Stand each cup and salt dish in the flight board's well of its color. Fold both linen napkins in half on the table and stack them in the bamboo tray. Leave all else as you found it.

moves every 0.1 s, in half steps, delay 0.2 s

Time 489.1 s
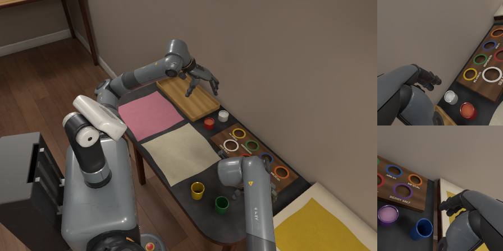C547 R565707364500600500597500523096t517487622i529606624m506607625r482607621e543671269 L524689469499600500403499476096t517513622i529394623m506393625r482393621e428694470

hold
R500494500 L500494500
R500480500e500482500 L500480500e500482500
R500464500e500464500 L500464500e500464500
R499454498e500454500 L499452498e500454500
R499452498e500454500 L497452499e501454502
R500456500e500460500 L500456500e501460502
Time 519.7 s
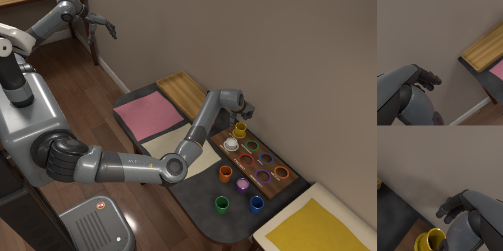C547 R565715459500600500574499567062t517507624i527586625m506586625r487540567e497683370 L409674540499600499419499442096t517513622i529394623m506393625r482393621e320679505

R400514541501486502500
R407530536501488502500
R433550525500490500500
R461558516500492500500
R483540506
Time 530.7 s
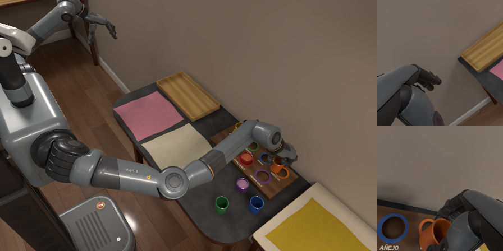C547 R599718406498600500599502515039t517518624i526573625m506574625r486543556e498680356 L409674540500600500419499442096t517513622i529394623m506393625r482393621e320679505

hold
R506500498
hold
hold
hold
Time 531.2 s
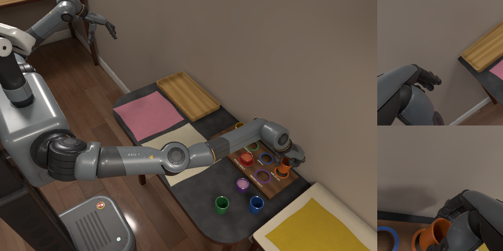C547 R608721407499600500599501510039t517518624i526572625m506574625r486543556e499673373 L409674541500600499419499442096t517513622i529394623m506393625r482393621e320679505

R500510500
R499522498
R499526498
R501522497e497504499
R500518500e497502499
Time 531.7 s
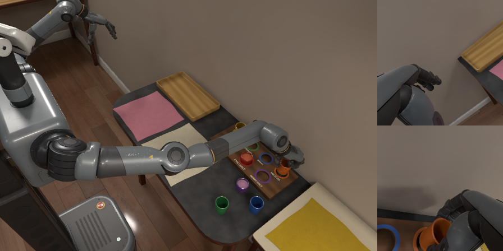C547 R608723406500600500599500510039t517518624i526572625m506574625r486543556e499674374 L409674541500600499419499442096t517513622i529394623m506393625r482393621e320679505

R500512500t502512498i500495499m500494498e497500503
R500508500t500504500i500498500m500498500e496500506
R500504500t500499500i500501500m500501500e498500505
Rt500499500i500501500e497500503
Rt500498500i500502500m500502500
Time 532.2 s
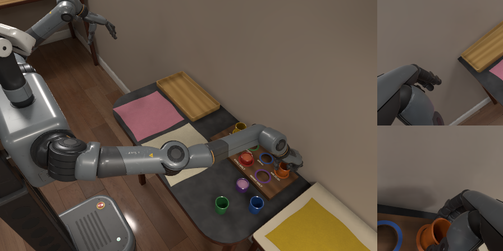C547 R608728406500600500599500510040t517517624i526573625m506574625r486543556e498674375 L409674540500600499419499442096t517513622i529394623m506393625r482393621e320679505

Rt500498500i500502500m500502500
Rt500495500i501507500m500506500r500499502
Rt500491500i501511500m500510500r500499505
Rt500493500r500498506
Rr500498506
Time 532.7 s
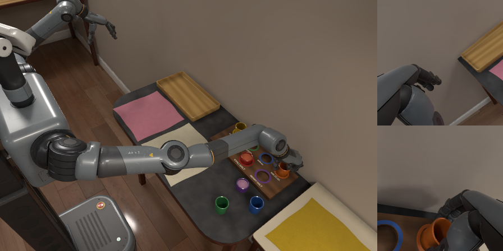C547 R608728406500600500599500510050t517513624i526579625m506580625r487542558e498674375 L409674541500600499419499442096t517513622i529394623m506393625r482393621e320679505

R500494500r500499505
R496464495
R490434489r500500502
R476432466502498499500e503520406
R459446449502496499500e495530387
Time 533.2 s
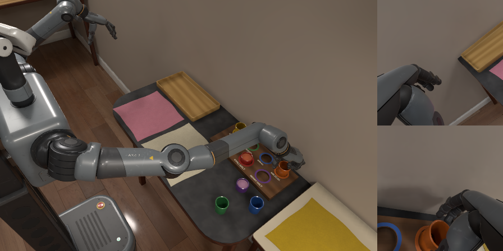C547 R608723406500600499599500510063t517507624i527586625m506586625r487540566e499674372 L409674541499600499419499442096t517513622i529394623m506393625r482393621e320679505

R447464432500494500500e484532379
R437484422501494502500t500501500e472526376
R431498416501494502500e461516374
R428502415501494502500
R426504415501494502500
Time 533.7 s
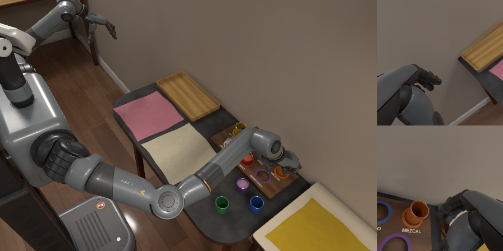C547 R594713390501600500599499514062t517507624i527586625m506586625r487540566e496681342 L409674541499600499419499442096t517513622i529394623m506393625r482393621e320679505

R429508417501494502500
R440522430
R457540449499496503500
R478538472
R492520488
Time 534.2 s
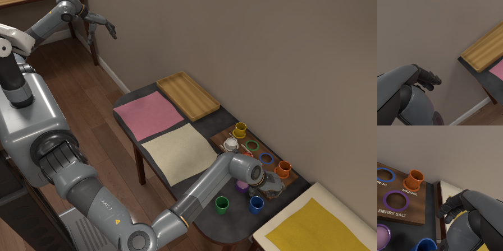C547 R576716370501600500598499519062t517508624i527586625m506586625r487540566e481680313 L409674540500600499419499442096t517513622i529394623m506393625r482393621e320679505

hold
hold
R500502500
R499518503
R499536503
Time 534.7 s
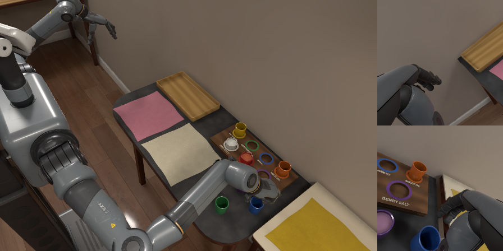C547 R574720368500600500598500520062t517508624i527586625m506586625r487540566e477681309 L409674541500600499419499442096t517513622i529394623m506393625r482393621e320679505

R498542501
R500538500t500502500i500498500m500497500
R500530500t500504500i500496500m500495500
R498524501t500504500m500495500
R500512500t500504500i500496500m500495500
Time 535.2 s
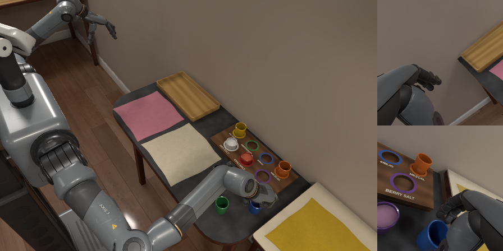C547 R574728368500600500598500520060t517508624i527585625m506585625r487540566e476684310 L409674540500600499419499442096t517513622i529394623m506393625r482393621e320679505

Rt500504500i500496500m500495500
Ri500495500m500495500
Rt500504500i500495500m500495500
Rt500504500i499494500m500494500
Rt500504500i499494500m500498500
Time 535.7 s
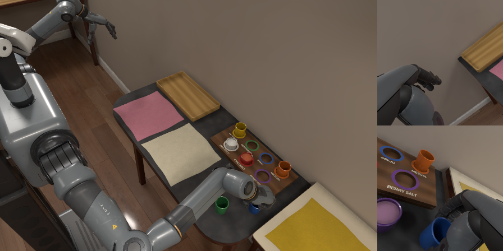C547 R574731368500600500598500520047t517514624i526578625m506577625r487540566e476686310 L409674541500600499419499442096t517513622i529394623m506393625r482393621e320679505

Rt500499500i499494500m500501500
Rt500501499i500498499m500498499
Rt500508499i500496499m500495499r500500499
Rt501514498i500495499m500493498r500500497
Rt501518497i499493499m500492498
